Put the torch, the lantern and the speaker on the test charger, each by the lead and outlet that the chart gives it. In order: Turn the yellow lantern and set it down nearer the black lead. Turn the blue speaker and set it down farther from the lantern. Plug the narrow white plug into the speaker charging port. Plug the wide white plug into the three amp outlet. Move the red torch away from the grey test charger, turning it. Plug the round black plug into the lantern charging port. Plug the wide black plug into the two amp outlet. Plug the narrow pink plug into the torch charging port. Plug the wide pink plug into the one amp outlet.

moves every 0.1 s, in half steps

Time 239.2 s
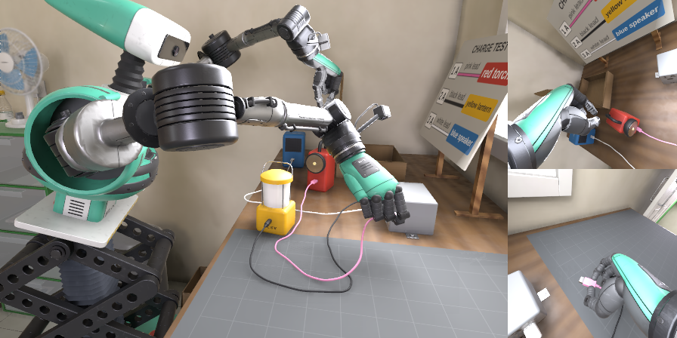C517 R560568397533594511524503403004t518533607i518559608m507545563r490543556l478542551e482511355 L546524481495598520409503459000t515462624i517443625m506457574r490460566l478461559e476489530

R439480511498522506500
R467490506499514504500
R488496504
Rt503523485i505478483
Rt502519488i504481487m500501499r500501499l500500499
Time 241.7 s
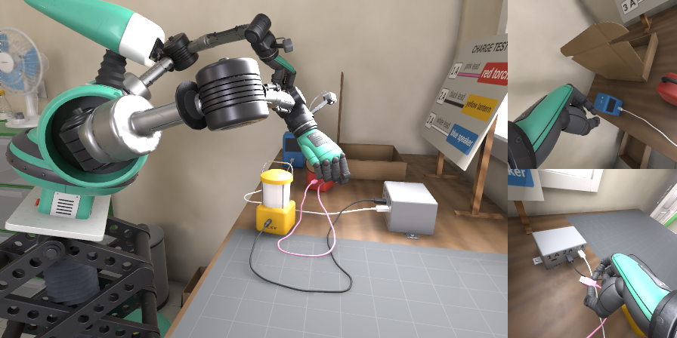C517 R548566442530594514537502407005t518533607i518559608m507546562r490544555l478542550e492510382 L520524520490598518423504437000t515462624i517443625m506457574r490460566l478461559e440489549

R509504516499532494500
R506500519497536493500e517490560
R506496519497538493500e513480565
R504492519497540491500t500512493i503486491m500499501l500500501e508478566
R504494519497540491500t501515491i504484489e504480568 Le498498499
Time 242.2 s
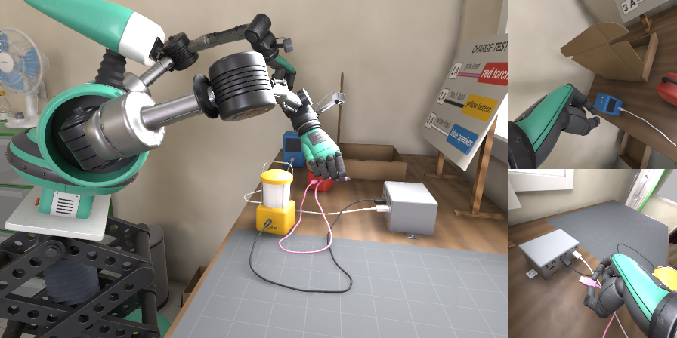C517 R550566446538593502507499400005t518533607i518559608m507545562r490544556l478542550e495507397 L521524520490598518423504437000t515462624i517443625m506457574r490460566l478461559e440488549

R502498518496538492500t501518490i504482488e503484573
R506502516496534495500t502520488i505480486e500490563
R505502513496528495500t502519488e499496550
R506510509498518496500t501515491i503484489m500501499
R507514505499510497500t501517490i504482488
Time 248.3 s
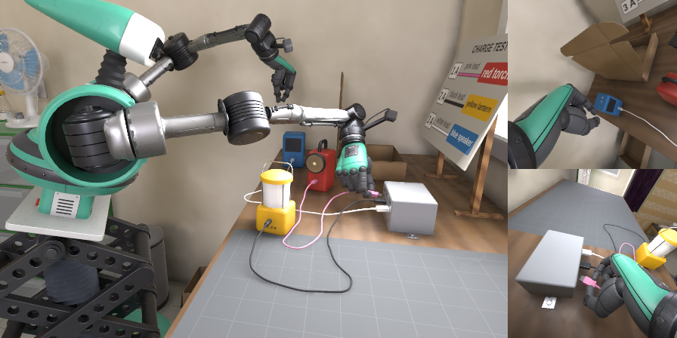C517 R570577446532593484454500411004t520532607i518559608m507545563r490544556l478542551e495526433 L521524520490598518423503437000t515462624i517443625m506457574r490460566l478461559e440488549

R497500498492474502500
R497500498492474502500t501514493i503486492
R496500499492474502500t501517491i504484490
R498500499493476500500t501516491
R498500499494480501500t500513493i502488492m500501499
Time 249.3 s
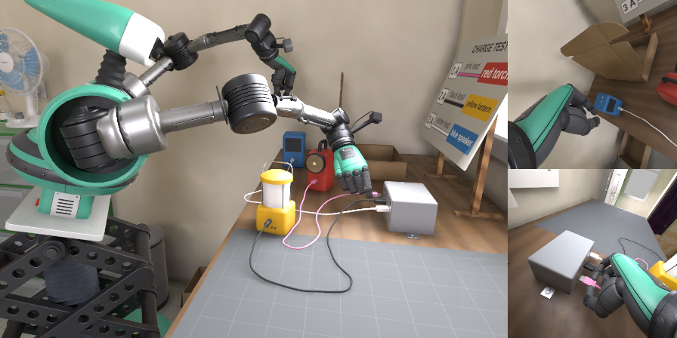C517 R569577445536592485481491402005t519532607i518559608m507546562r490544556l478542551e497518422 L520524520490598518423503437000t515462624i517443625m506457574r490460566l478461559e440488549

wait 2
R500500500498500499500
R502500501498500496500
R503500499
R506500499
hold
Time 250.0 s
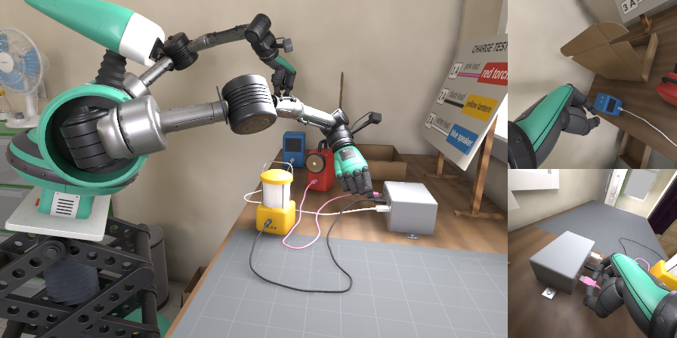C517 R570577446537591484481490402005t519532607i518559608m507546562r490544556l478542551e497518423 L521524520490598518423503437000t515462624i517443625m506457574r490460566l478461559e440488549

R503498499
R503498499
hold
R503500499
R504500498
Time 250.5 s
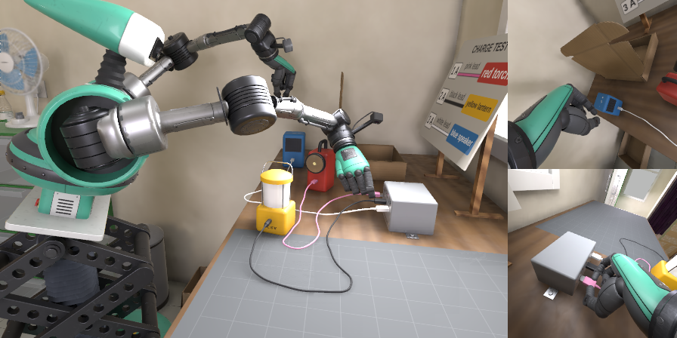C517 R571577445537591484481490402005t519532607i518559608m507546562r490544556l478542551e497519423 L520524520490598518423504437000t515462624i517443625m506457574r490460566l478461559e440488549

R506500499
R506498499
R506498499t500513493i503487493m500499501
Rt500515492i503485491
Rt501517490i503482488
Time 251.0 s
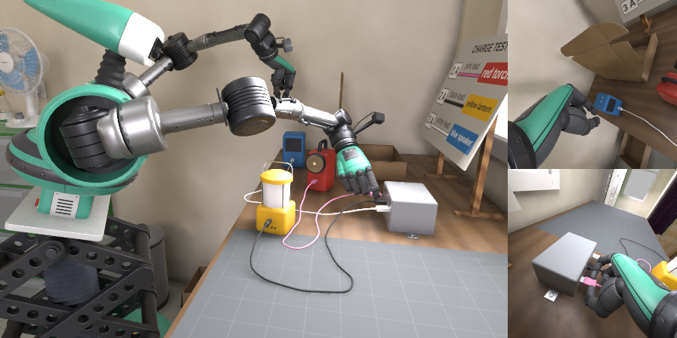C517 R572577445537591483481490402004t518533606i522560608m507545562r490544556l478542551e497519424 L520524520490598518423504437000t515462624i517443625m506457574r490460566l478461559e440488549

Rt502519489i500480485
Rt504521487i503478483
Rt504524485i505476482
hold
hold
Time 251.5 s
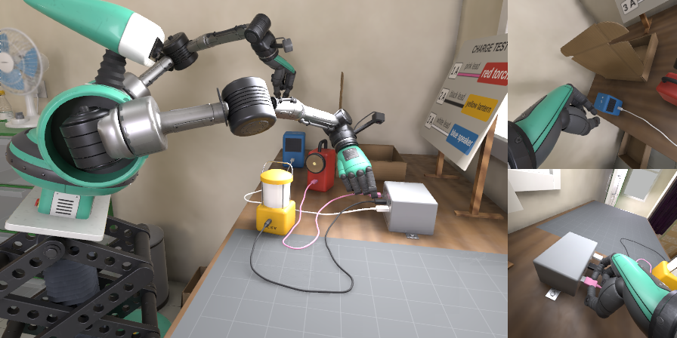C517 R572577445537591484481490402004t517533606i519560608m507545563r490544556l478542551e497519424 L520524520490598518423504437000t515462624i517443625m506457574r490460566l478461559e440488549

R501500498
hold
R502500497
R504500498
hold
R504500498
hold
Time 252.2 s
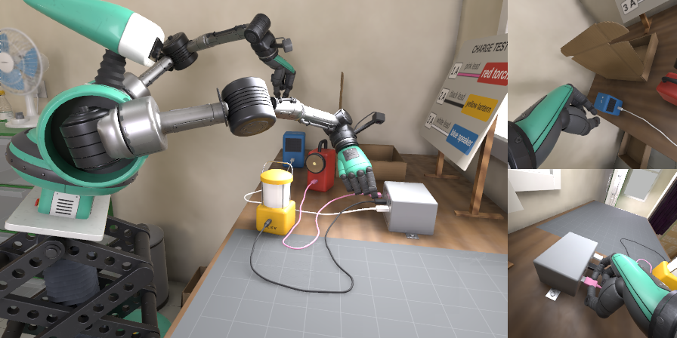C517 R572577445537591484481490402004t517533607i519560608m507545563r490544556l478542551e497519424 L520524520490598518423504437000t515462624i517443625m506457574r490460566l478461559e440488549

hold
R507500497
R509500497
R512500496500498500500
R513500495500496500500
R515502496500494500500
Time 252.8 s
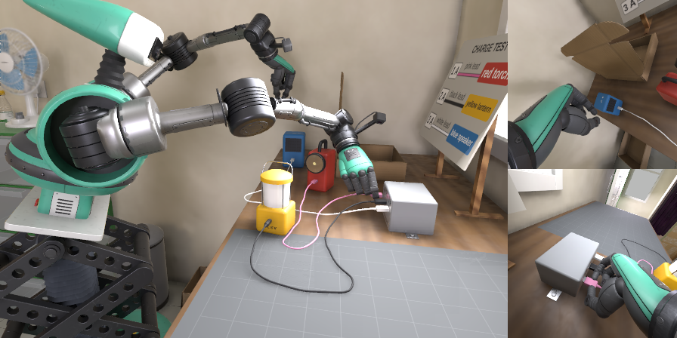C517 R573577445537592484483490402004t517533607i518560608m507545563r490544556l478542551e497520424 L520524520490598518423504437000t515462624i517443625m506457574r490460566l478461559e440488549

R515502496500494500500
R518502495
R517502497
R511502498500498500500
hold
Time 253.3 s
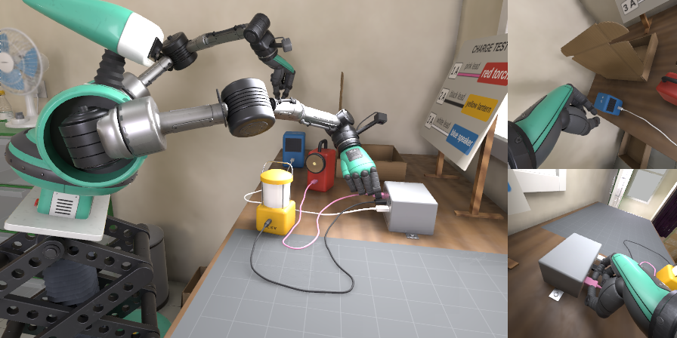C517 R574577445537592485485490402004t517533607i518560608m507545563r490544556l478542551e497520424 L520524520490598518423504437000t515462624i517443625m506457574r490460566l478461559e440488549

hold
R506500499
R498500499500500500500t503518489i504481487
R497500501t501507497i501493497
Rt500499500i500501500
hold
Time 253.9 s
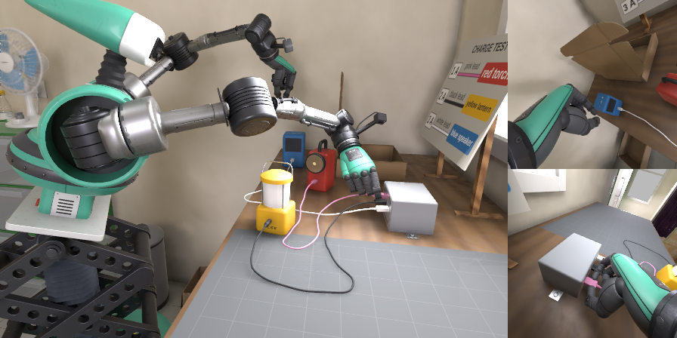C517 R574577445538591485485490402004t517533607i518560608m507545563r490544556l478542551e497519424 L521524520490598518423503437000t515462624i517443625m506457574r490460566l478461559e440488549

Rt500498500i500502500
Rt500497500i500502500
Rt499494500i499506500m500500502r500499501l500499501
Rt500496500i499507499m500499506r500498505l500500503
Ri498507499r500499504l500499504
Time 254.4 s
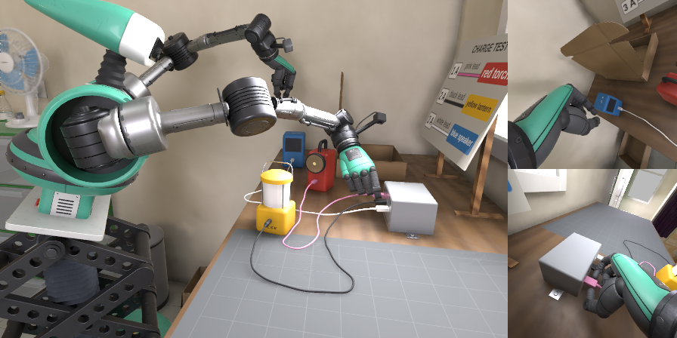C517 R574577445537591485485490402012t517527607i518565608m507544565r490542558l478542552e497519424 L520524520490598518423503437000t515462624i517443625m506457574r490460566l478461559e440488549

R499500497i499505500m500500506r500498506l501498506
Ri499503500m500500506r500500504
R502494501r500500502l500499502
R499490504i499501501r500500502l500500502
R495480507i500499501
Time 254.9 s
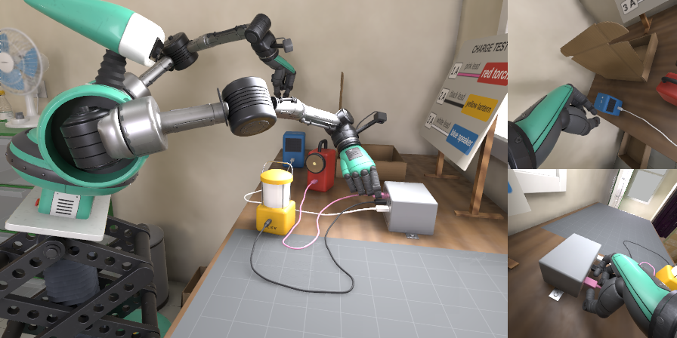C517 R574577445537592485485490402015t517527607i517570607m507544574r490541564l478540558e497519424 L521524520490598518423503437000t515462624i517443625m506457574r490460566l478461559e440488549

R489472505i500497500
R482466505r500499501l500499501
R478466504
R483476503i500499500r500499501
R493490500
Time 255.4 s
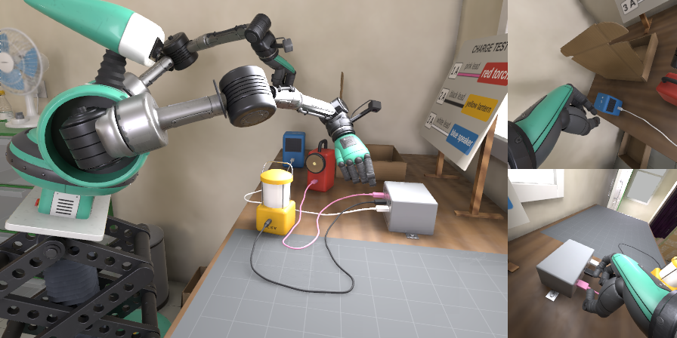C517 R570569446538591485485490402014t517527607i517568608m507544574r490540566l478539560e497514421 L520524520490598518423504437000t515462624i517443625m506457574r490460566l478461559e440488549

hold
hold
hold
R494496491502502494500
R488492479505504486500
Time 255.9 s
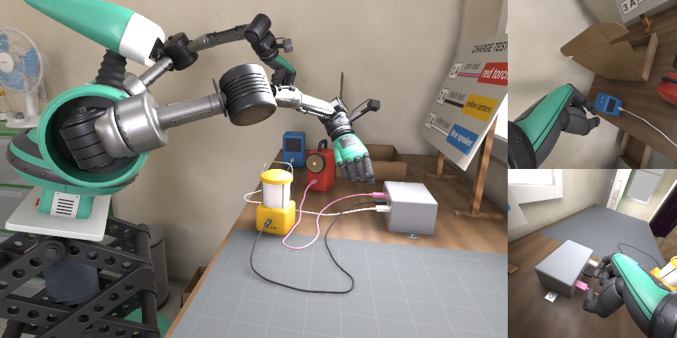C517 R570569445540591485484491402013t517527607i517567608m507544574r490540566l478539560e497513420 L521524520490598518423503437000t515462624i517443625m506457574r490460566l478461559e440488549

R481486468508504478500
R476486461507504476500
R478486465506504477500
R480490472505506482500
R488492482506504487500
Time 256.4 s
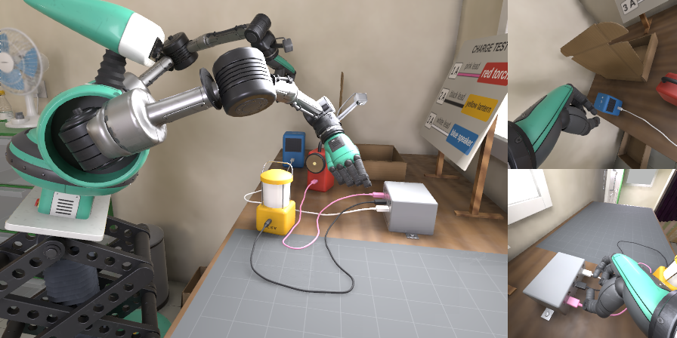C517 R566566438555583488480499402013t517527607i517567608m507544574r490540566l478539560e496507405 L520524520490598518423503437000t515462624i517443625m506457574r490460566l478461559e440488549

R491496489504502491500
R495496494
hold
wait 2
Rt500499501i499501502
R500500500t501493509i498509511
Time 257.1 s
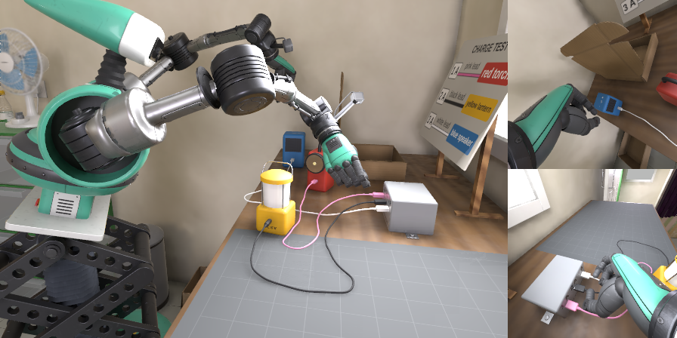C517 R564565436558581489479502402014t517527607i517568608m507544574r490540566l478539560e495506402 L521524520490598518423503437000t515462624i517443625m506457574r490460566l478461559e440488549

Rt500480517i497523517
Rt499469515i499530513
Rt500469506i501523504
Rt498481500i501514498
hold
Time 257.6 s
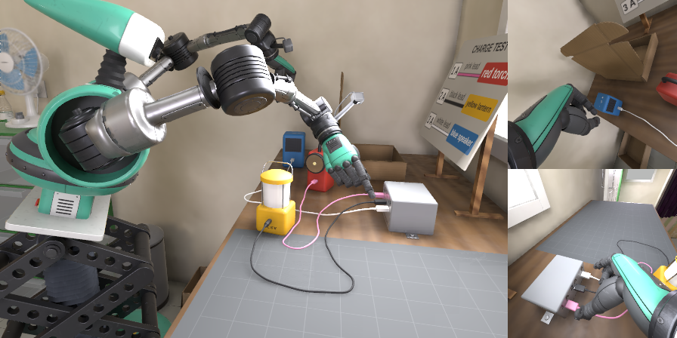C517 R565565436558581489479502402065t517492624i515601625m507544574r490540566l478539560e495506402 L521524520490598518423504437000t515462624i517443625m506457574r490460566l478461559e440488549

hold
hold
Rt500507501i500497501
Rt500513501i500491501
Rt500515501i500488501
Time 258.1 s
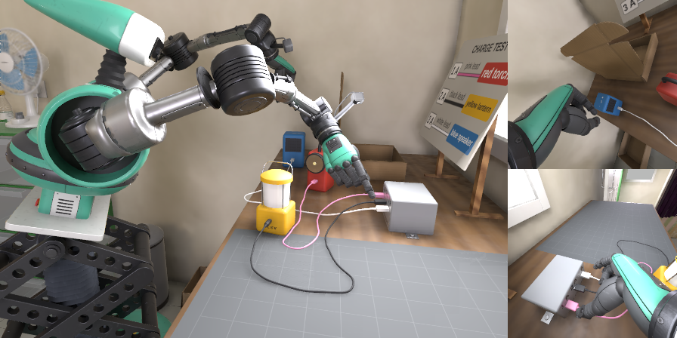C517 R565565436558581489479502402057t516498624i515597626m507544574r490540566l478539560e495506402 L520524520490598518423503437000t515462624i517443625m506457574r490460566l478461559e440488549

Rt500513500i500488500
Rt500513500i500489500
Rt500514500i500488500
Rt500514500i500488500
Rt500510500i500488500
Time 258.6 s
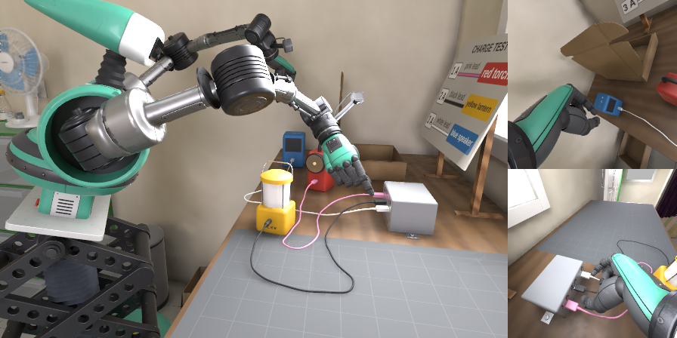C517 R565565436558581489479502402027t515519624i515578626m507544574r490540566l478539560e495506402 L520524520490598518423503437000t515462624i517443625m506457574r490460566l478461559e440488549

Rt500508500i500488500
Rt500508500i500488500
Rt500509500i500489500
Rt500503500i500494500
Rt499504500i500496500
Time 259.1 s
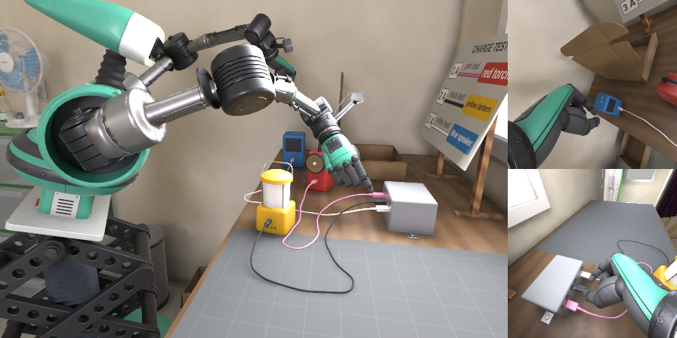C517 R565565436558581489479502402009t515529625i515562626m507544574r490540566l478539560e495506402 L520524520490598518423503437000t515462624i517443625m506457574r490460566l478461559e440488549

Rt500502499i501496499
Rt500508498i501491497m500500499r500501498l501501498
R500502500t500501500i500499500m500500501r499500500l501500500
R500506500t500500501i500504501r500500501
R501510498i499505501r500500501l500500501
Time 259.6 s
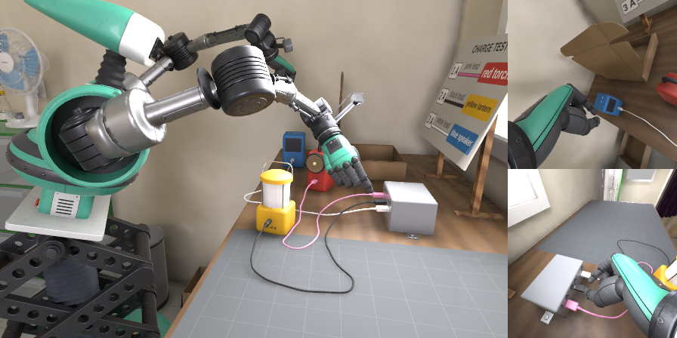C517 R565566436558581489479502402004t515532624i516560625m507544575r490540566l479539560e495506402 L520524520490598518423504437000t515462624i517443625m506457574r490460566l478461559e440488549

R501510498
R503512499
R502512501
R500514500
R501512498
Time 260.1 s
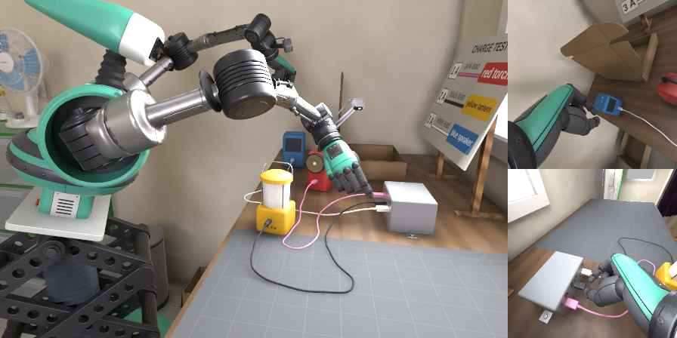C517 R565570436558581489479502402005t515533625i515561625m507544575r490540566l479539560e496508403 L521524520490598518423503437000t515462624i517443625m506457574r490460566l478461559e440488549

R501510498
R501508498
hold
R500504500
hold
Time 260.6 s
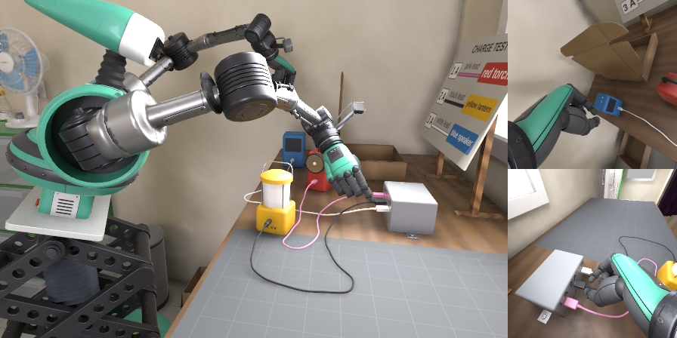C517 R565571436558581489479502402005t515533625i515561625m507544575r490540566l479539560e496509403 L520524520490598518423504437000t515462624i517443625m506457574r490460566l478461559e440488549

R500500500
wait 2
R501506498
R501512498
R501516498
R500512500
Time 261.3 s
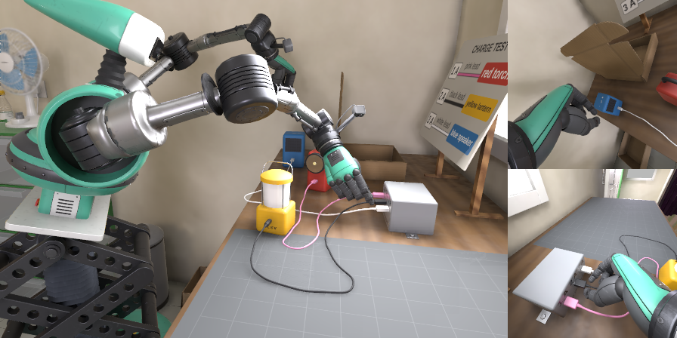C517 R566573436558581489479502402005t515533625i515561625m507544575r490540566l479539560e497510403 L521524520490598518423503437000t515462624i517443625m506457574r490460566l478461559e440488549

R500508500
hold
hold
Rt500504500i500498501
Rt500506500i501496501
